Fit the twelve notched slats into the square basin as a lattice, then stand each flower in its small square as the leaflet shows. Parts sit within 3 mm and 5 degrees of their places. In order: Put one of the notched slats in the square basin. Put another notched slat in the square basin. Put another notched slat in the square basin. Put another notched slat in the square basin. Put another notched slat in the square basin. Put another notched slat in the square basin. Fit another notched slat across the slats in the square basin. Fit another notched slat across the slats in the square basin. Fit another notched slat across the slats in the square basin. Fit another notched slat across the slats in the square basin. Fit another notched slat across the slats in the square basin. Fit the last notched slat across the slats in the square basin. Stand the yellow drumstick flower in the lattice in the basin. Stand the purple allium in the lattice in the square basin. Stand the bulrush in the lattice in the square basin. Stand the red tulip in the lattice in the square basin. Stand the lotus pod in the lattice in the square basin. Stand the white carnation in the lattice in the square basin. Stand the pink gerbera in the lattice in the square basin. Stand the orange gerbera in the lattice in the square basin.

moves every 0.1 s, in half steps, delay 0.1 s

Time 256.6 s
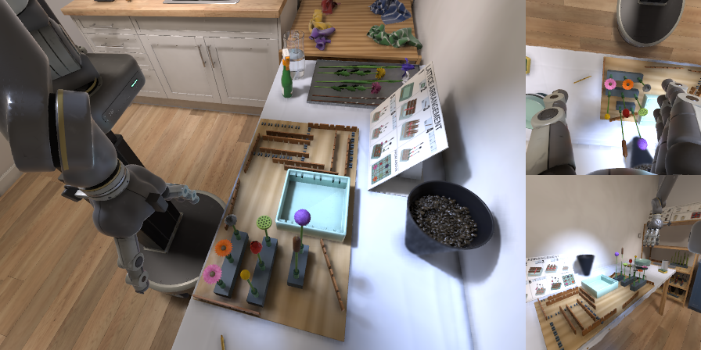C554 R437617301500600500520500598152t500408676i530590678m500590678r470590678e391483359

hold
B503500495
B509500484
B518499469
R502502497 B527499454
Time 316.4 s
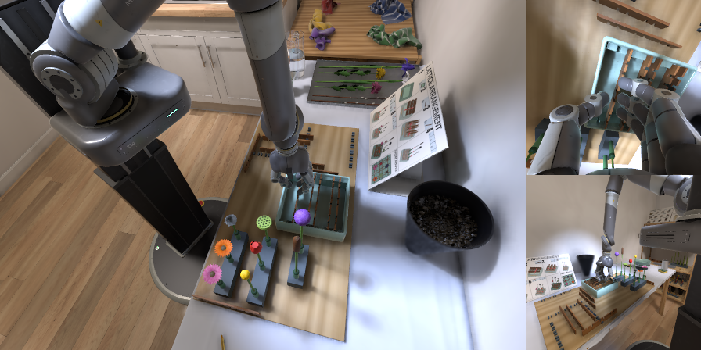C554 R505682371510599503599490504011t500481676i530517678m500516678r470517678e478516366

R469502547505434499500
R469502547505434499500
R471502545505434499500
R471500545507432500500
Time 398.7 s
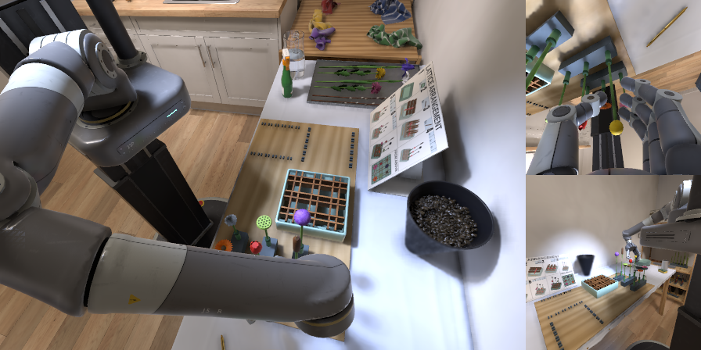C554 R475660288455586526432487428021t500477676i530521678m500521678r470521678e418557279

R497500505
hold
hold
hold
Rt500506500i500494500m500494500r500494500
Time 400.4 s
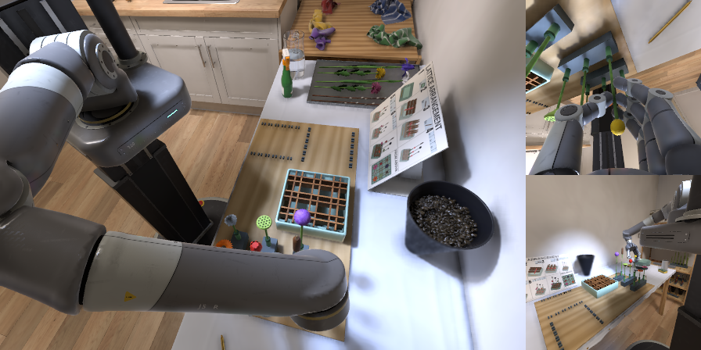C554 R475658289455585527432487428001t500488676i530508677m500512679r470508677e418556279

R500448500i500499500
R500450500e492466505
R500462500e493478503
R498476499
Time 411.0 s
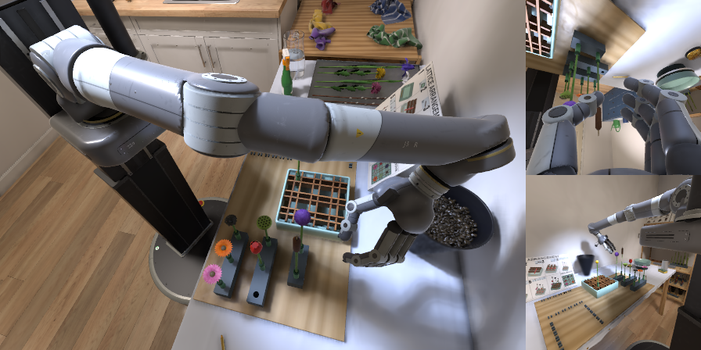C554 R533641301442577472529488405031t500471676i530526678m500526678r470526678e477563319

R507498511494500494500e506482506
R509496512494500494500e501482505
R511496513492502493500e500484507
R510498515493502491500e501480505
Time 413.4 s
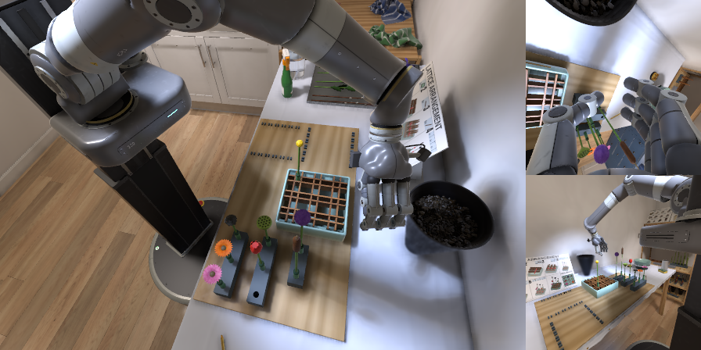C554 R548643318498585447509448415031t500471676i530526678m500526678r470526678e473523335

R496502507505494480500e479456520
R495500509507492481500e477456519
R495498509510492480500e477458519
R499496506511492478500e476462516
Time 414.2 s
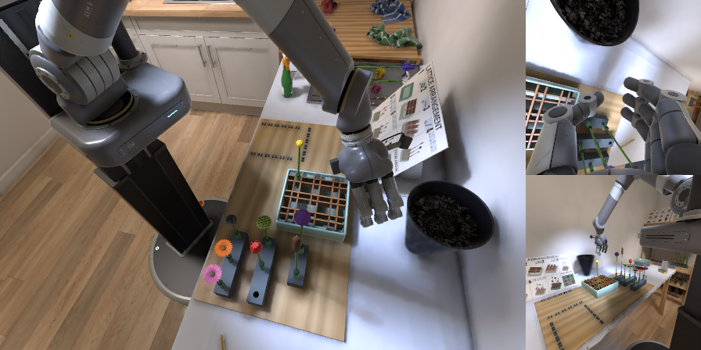C554 R549642322530586459503457410031t500471676i530526678m500526678r470526678e465507343

R540488510516488477500e493490500
R546488513518486478500e495496497
R546488513517486482500e497502493
R543488514518486485500e501504491
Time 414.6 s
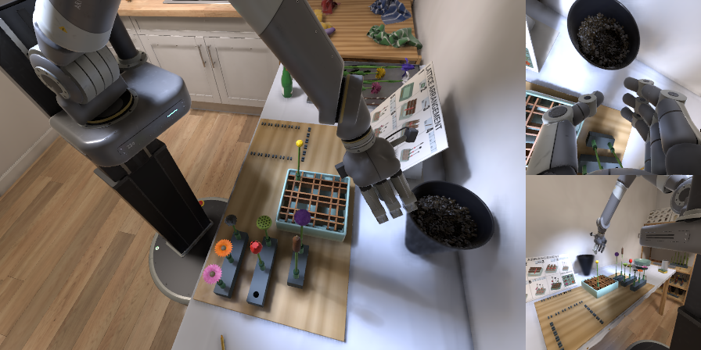C554 R558640325547584474505468406031t500471676i530526678m500526678r470526678e463504344

R537492513517486487500e502506489
R531494514517484491500e501508487
R523496516516484496500e500510484
R515498514517486499500e501510482
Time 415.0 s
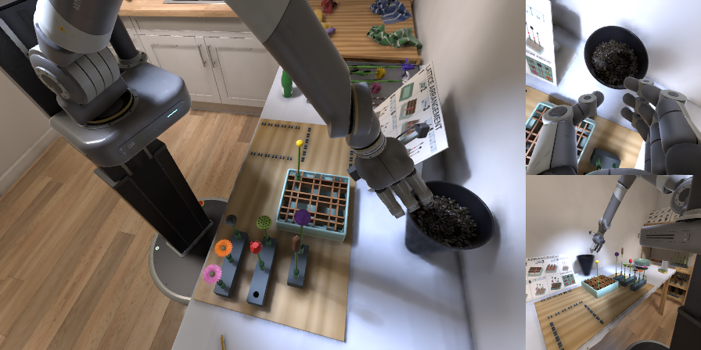C554 R566638329556582490514479403031t500471676i530526678m500526678r470526678e463506343

R505502510517486503500e501510482
R497508510515486507500e502510485
R489510507514486508500e503510488
R481512505513488513500e503510488
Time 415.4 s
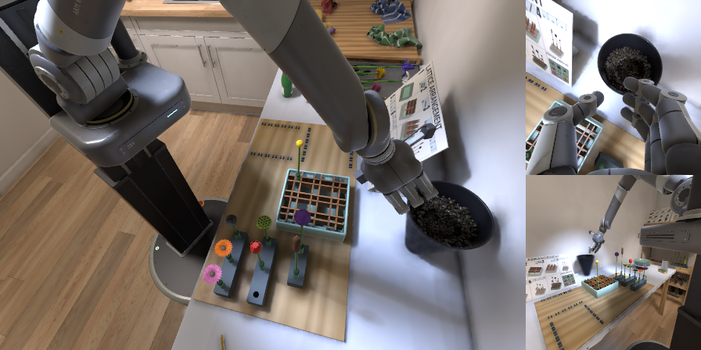C554 R567639333555583506524491403031t500471676i530526678m500526678r470526678e464507340

R471512501511490516500e502508489
R463514499509490520500e501506494
R457516502508490521500e504504498
R449516504506492525500e503502502
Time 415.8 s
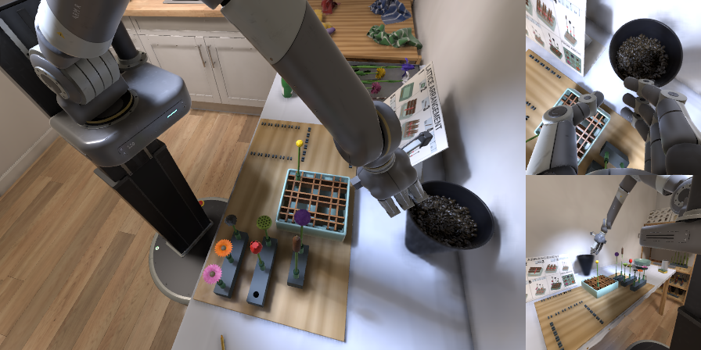C554 R561641334544588518533503405031t500471676i530526678m500526678r470526678e464509338

R443512506504492528500e501500505
R438510507501494529500e502498508
R432508508500494531500e502494513
R428504511498494531500e501492517
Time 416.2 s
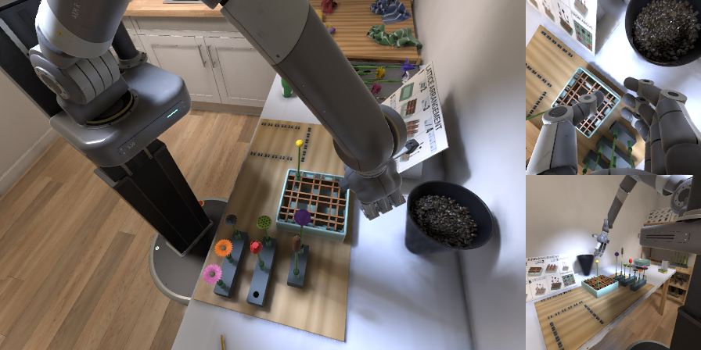C554 R548645335525594523536513408031t500471676i530526678m500526678r470526678e464509339

R425498513497496533500e499490521
R422494514494496534500e499488525
R420492513492496533500e498486527
R420488513490496532500e498484527
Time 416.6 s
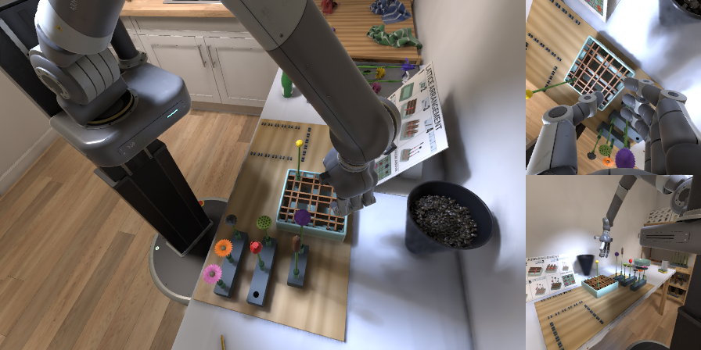C554 R530645337501598521535519408031t500471676i530526678m500526678r470526678e464506342

R419484510488496532500e495482527
R421480507486498531500e494484529
R426476507485498528500e494484529
R430474504484498527500e492484528
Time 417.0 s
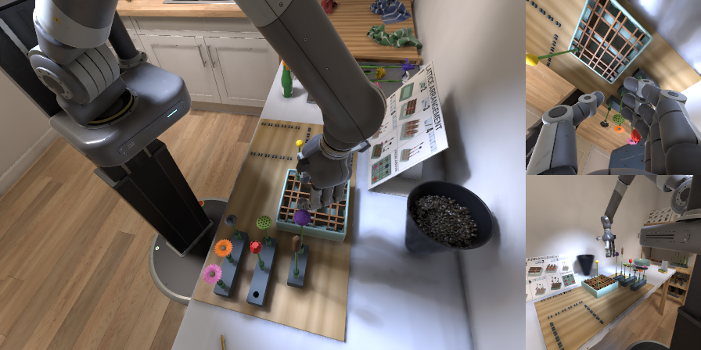C554 R512641339479597512532519407031t500471676i530526678m500526678r470526678e462502348

R433472502482498526500e493486526
R437474500483498525500e493486526
R442472496482498522500e493486524
R446472496481500519500e491488523
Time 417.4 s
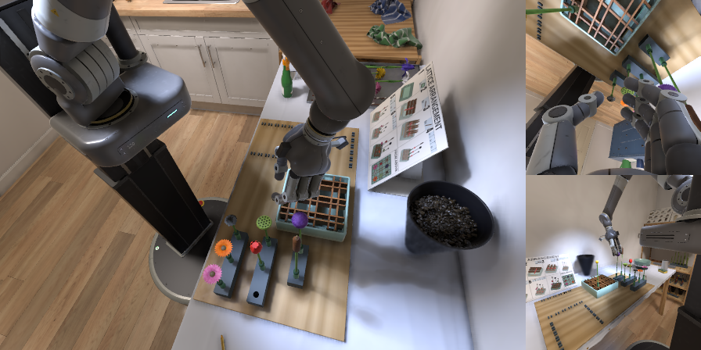C554 R496635338461592500530512405031t500471676i530526678m500526678r470526678e459498354

R452472495483500518500e492488521
R459472494484498516500e493490519
R464474495485498514500e494492517
R466476494486500512500e492492516
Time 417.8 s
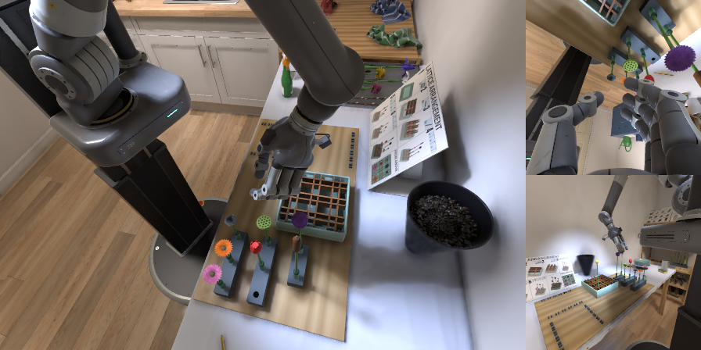C554 R485629336450586488529503404031t500471676i530526678m500526678r470526678e457495358

R471478494487500511500e495492513
R475482495488500509500e496494511
R480484495489500507500e496494511
R481486496490500505500e495496509
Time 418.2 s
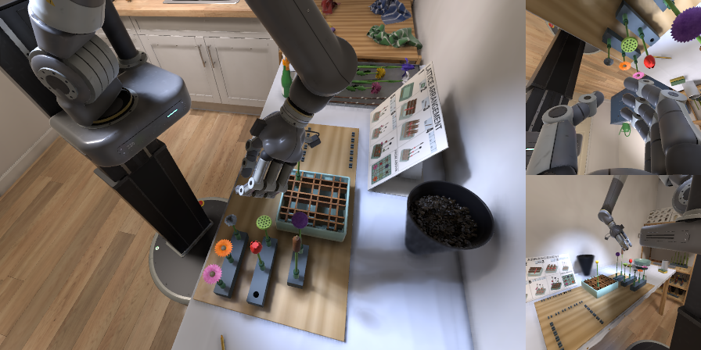C554 R479624335444580479529495404031t500471676i530526678m500526678r470526678e455493361

R486488496492498505500
R490490497495498504500
R493494496496500502500
R496496500
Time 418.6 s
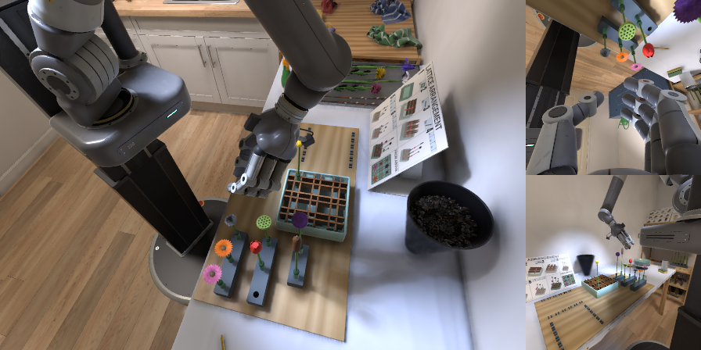C554 R475621334441577474530491405031t500471676i530526678m500526678r470526678e454492362

R497498501499500502500
R500500500
hold
hold
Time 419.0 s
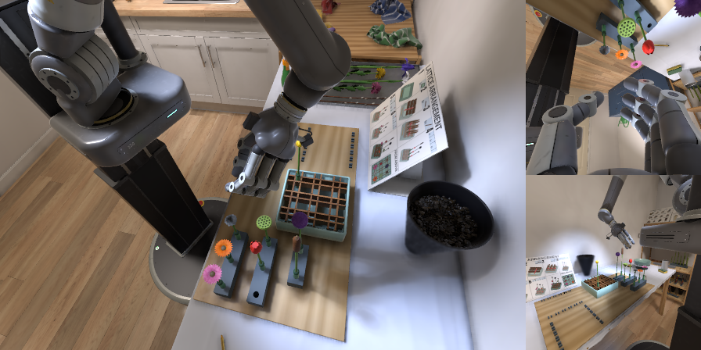C554 R475621333441576473530490405031t500471676i530526678m500526678r470526678e454492363

R508504510t500505500i500496500m500495500r500496500
R519510523t500503499i500499500m500498500r500499500
R532520540t500506498i500497499m500497499r500498499
R544526552t500502500i500499500r500499500
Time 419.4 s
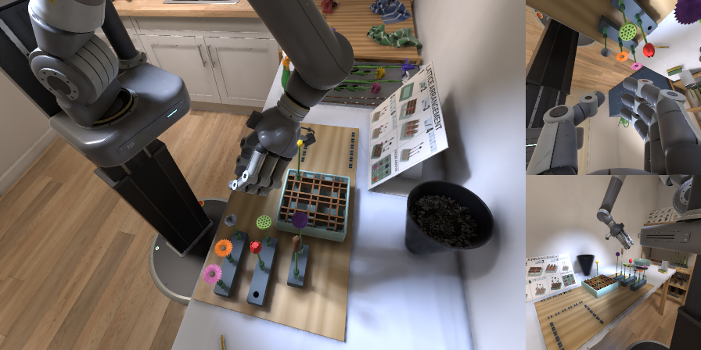C554 R477622336441576473530490405026t500474676i530524678m500524678r470524678e456493363

R554532562t500504499i500498500m500497499r500498500
R560536567t500501501i500498501m500498501
R566542561t500502500i500499500m500499500r500499500
R572546550t500505498i500497499m500498499r500498499
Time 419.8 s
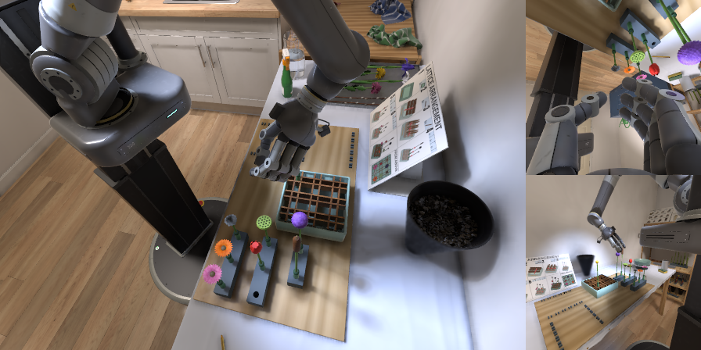C554 R488628349440576473530490405021t500477675i530522678m500522678r470522678e465501368

R578552530t500499500i500499500m500499500r500499500
R580556511
R579558489
R574558470
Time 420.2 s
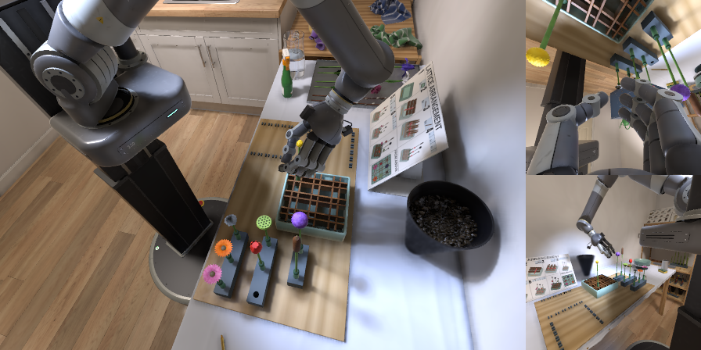C554 R505640357440575473530490405019t500478675i530521678m500521678r470521677e478517371

R561554445
R545550425
R530542411e519552453
R522536406
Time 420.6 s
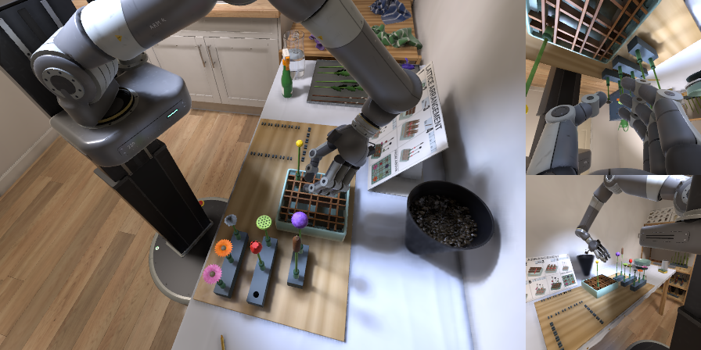C554 R519652346440575474530490405020t500477675i530521678m500521678r470521678e487534368

R516532411
R512526426
R509518447
R504510465
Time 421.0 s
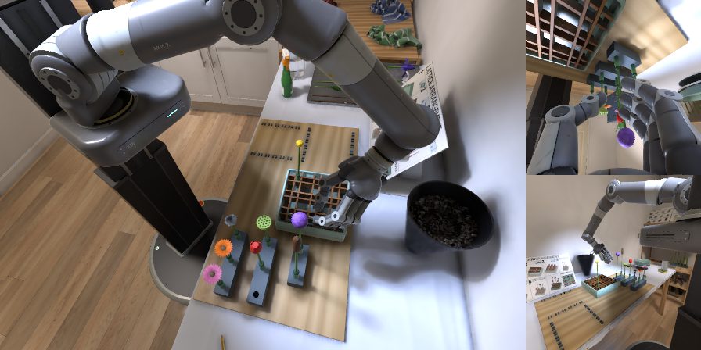C554 R523659328440576474529490405020t500477675i530521678m500521678r470521678e489544358

R500504484
R501500494
R501500498
hold
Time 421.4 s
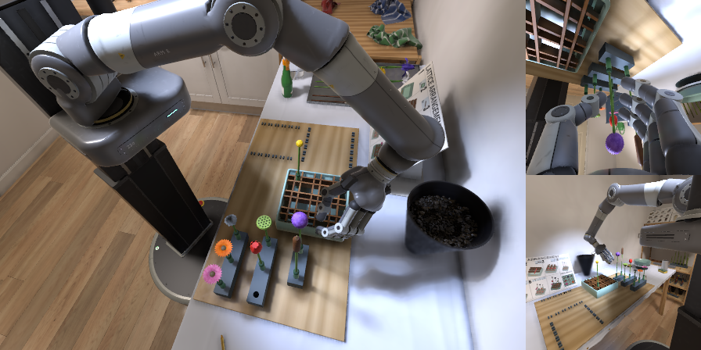C554 R524661323441576473530490405020t500477675i530521678m500521678r470521678e489546356

hold
hold
R489500496501500498500
R476500490502500497500
R463498487504500498500
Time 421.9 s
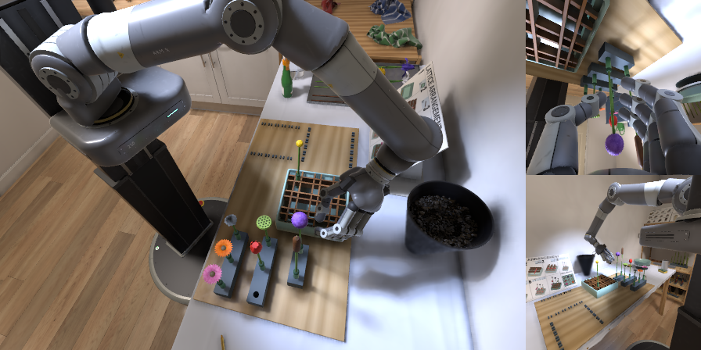C554 R522661323441576474530490405020t500477675i530521678m500521678r470521678e489545356

R459498487504500498500
R456500488
R453500488
R460498492
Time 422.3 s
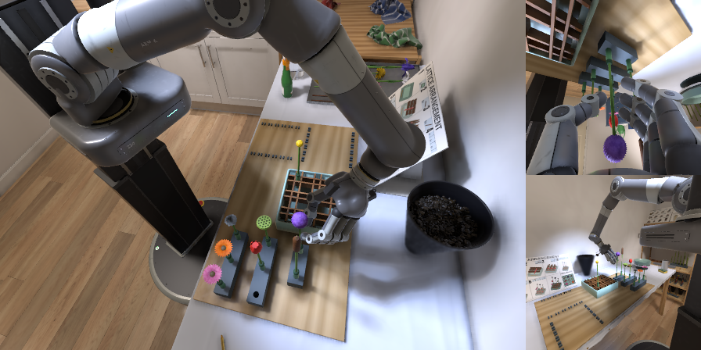C554 R513661320442578475530492405020t500477675i530521678m500521678r470521678e486537353

R474498493
R486500496
hold
R498500499
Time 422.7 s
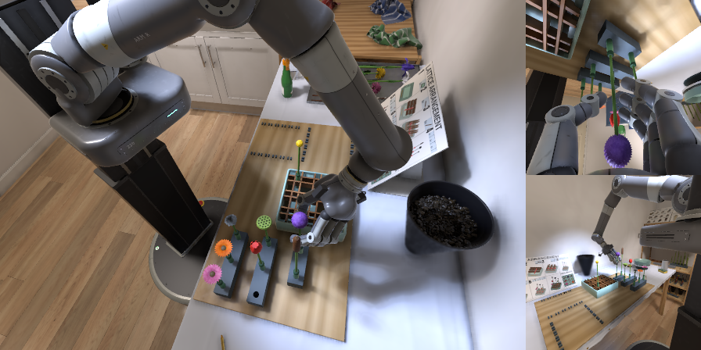C554 R508661319442578475530491405020t500477675i530521678m500521678r470521678e484533352

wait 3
Rt500504500i500495500m500495500r500496500
hold
Ri500495500m500495500r500496500
Rt500504501i500494500m500495500r500496501
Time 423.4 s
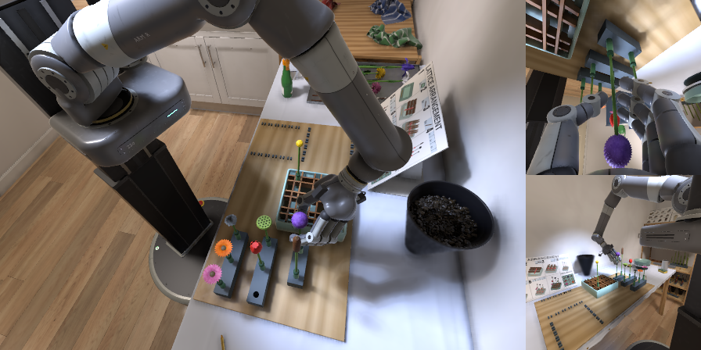C554 R508661319442578475530491405014t500479675i530517678m500517678r470518678e484533352

Rt500504501i500495500m500495500r500496501
Rt500504500i500495500m500495500r500495500
Rt500505500i500494500m500495500r500494500
Rt500506500i500494500m500495500r500494500
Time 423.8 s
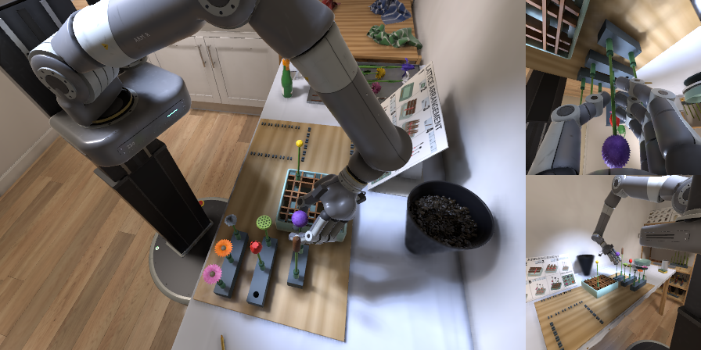C554 R508661319442578475530491405005t500483676i530512678m500512678r470514678e484533352

Rt500501500m500499500r500494500
Rt500502499i500499499m500498499r500499499
Rt500504498i500499499m500496498r500499499
hold
